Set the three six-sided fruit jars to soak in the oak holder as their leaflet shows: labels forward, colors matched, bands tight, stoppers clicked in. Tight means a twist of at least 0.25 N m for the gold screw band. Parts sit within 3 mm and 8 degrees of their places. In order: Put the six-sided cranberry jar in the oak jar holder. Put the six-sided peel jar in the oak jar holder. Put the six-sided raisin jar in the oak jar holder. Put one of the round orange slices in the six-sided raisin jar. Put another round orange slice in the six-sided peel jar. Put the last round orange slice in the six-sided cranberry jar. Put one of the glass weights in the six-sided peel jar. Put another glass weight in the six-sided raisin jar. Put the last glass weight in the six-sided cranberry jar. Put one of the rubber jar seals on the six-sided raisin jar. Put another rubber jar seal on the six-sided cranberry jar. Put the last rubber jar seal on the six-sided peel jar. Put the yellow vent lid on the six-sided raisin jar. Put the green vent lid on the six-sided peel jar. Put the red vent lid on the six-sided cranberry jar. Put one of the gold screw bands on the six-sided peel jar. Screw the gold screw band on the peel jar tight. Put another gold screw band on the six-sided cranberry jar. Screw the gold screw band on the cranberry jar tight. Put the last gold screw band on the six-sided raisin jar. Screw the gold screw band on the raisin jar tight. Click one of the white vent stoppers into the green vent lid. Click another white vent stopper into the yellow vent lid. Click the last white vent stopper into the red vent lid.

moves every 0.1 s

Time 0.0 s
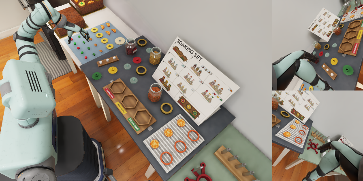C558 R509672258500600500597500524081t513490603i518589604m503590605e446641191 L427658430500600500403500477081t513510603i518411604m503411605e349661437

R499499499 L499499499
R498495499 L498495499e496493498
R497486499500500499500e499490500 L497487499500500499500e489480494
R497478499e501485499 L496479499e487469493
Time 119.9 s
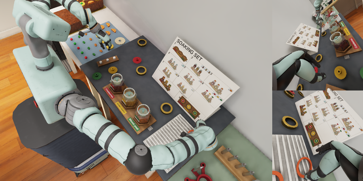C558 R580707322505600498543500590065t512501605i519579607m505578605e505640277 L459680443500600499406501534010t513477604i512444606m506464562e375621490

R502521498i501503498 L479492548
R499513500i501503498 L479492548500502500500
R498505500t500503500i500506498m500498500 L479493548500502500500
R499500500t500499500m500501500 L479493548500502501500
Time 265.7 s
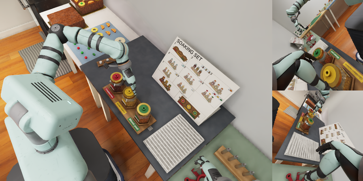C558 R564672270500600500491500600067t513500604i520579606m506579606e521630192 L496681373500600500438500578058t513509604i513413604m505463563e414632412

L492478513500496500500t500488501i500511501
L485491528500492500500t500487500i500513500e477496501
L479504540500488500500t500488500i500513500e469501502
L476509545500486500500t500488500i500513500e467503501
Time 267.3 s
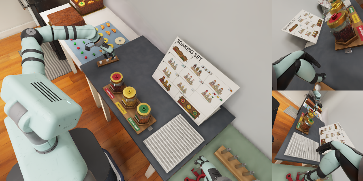C558 R564672270500600500491500600067t513500604i520579606m506579606e521630192 L461703443500600499401501514012t513478604i513444605m505464562e380638411

L483520533501489500500e505507503
L487518526501491500500e507505503
L491515518501494500500i500499500
L495512510500497500500
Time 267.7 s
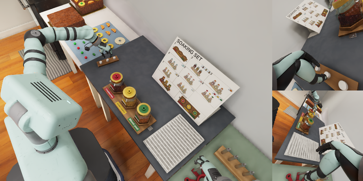C558 R564672271500600500491500600067t513500604i520579606m506579606e521630192 L456712454500600500400500502016t513480605i513441605m505464562e382641412

L497508504500498500500
L499503500
hold
hold
hold
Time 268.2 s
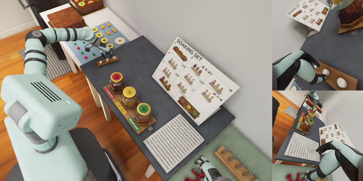C558 R564672270500600500491500600067t513500604i520579606m506579606e521630192 L456713454500600500400500501016t513480605i513441605m505464562e383642412

hold
hold
L500498499
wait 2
L500503499
L500508498
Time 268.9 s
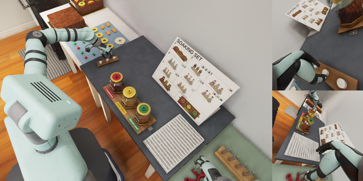C558 R564672270500600500491500600067t513500604i520579606m506579606e521630192 L456715454500600500400500501016t513480605i513441605m505464562e383642412

L500509499
L499508499
L499506499
Re502501501 L499503499e501507501
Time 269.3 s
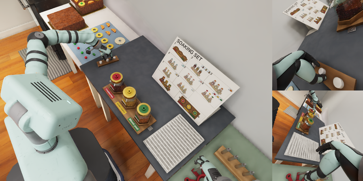C558 R564672271500600500491500600067t513500604i520579606m506579606e521630192 L456718454500600500400500501016t513480605i513441605m505464562e384644413

L499501499e500507501
L499500499e501505501
hold
hold
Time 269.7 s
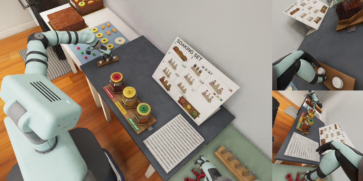C558 R564672271500600500491500600067t513500604i520579606m506579606e521630192 L456719454500600500400500501016t513481605i513441605m505464562e383646413

hold
Lt500496500i500503500
Lt500494500i500505500
Lt500494500
Lt500495500i500505500
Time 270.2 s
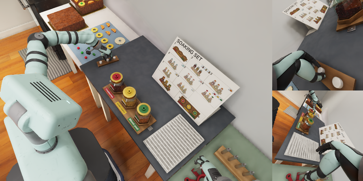C558 R564672271500600500491500600067t513500604i520579606m506579606e521630192 L456719454500600500400500501009t513475605i513445605m505464562e383646413

Lt500495500i500505500
L500499500t499495500i500505500
Lt500498499i500502499
Lt501487495i502512495m500500499
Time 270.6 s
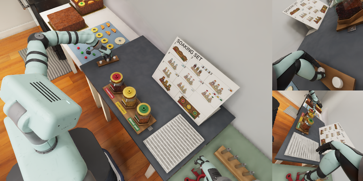C558 R564672270500600500491500600067t513500604i520579606m506579606e521630192 L456719454500600500400500501006t513474605i513447605m505464562e383646413

L499499499t502475489i504523490m500500497
Lt504468484i506529485
L499497499m500500497
L499492499t504471485m500500497
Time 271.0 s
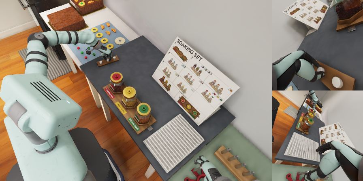C558 R564672271500600500491500600067t513500604i520579606m506579606e521630192 L456719454500600500400500501003t513471604i513448605m505463559e383646413

L500486498
L502478495m500500497
L505471489
L511469477
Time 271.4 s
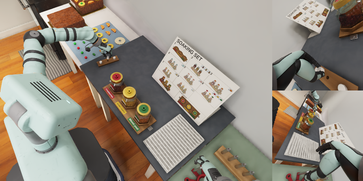C558 R564672271500600500491500600067t513500604i520579606m506579606e521630192 L458709451500600500400500501003t513471604i513448605m505463556e381642412

L518471465m500500498
L521472459
L522473457
L522473457m500499498
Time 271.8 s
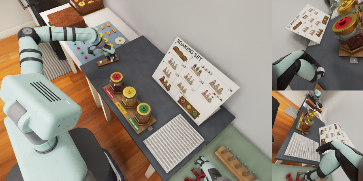C558 R564672270500600500491500600067t513500604i520579606m506579606e521630192 L468697433500600500400500501003t513471604i513448605m505463554e378636410

L522473458
L522473458
L522473458
L522474457500500500500e516490502
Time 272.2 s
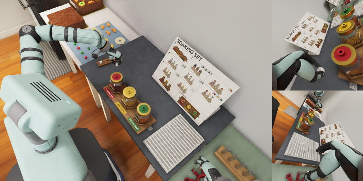C558 R564672270500600500491500600067t513500604i520579606m506579606e521630192 L478686414500600500400500501003t513471604i513448605m505462553e381633410

L522477456
L523484454
L524491453
L525496453
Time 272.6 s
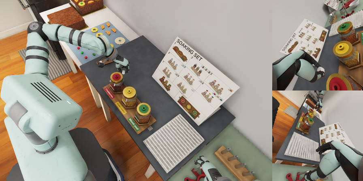C558 R564672270500600500491500600067t513500604i520579606m506579606e521630192 L488680394500600501400500501003t513471604i513448605m505462553e392630411

L525498453
L524499452
L524498451
L524498452e548493492
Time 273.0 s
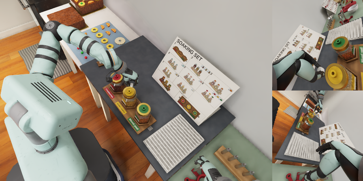C558 R564672270500600500491500600067t513500604i520579606m506579606e521630192 L500680373500600501400500501003t513471604i513448605m505462553e410628411

L524498453e549493488
L523498454e547493485
L521499457
L518500465
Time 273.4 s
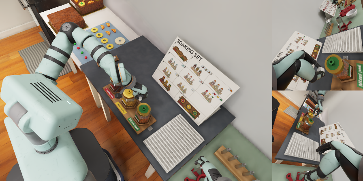C558 R565672270500600500491500600067t513500604i520579606m506579606e521630192 L510680354499600501400499501003t513471604i513448605m505462553e431624405

L513502472
L507504482
L503506491t505471486
L500504497
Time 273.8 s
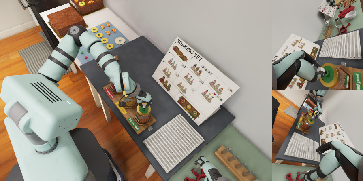C558 R564672270500600500491500600067t513500604i520579606m506579606e521630192 L514683347500600500400500501004t513471604i513448605m505462553e440624400

hold
hold
hold
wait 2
L498499501
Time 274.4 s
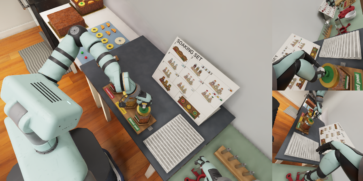C558 R564672270500600500491500600067t513500604i520579606m506579606e521630192 L514683347500600500400500501004t513471604i513448605m505462553e440625400

hold
L498499501
hold
hold
L499500500
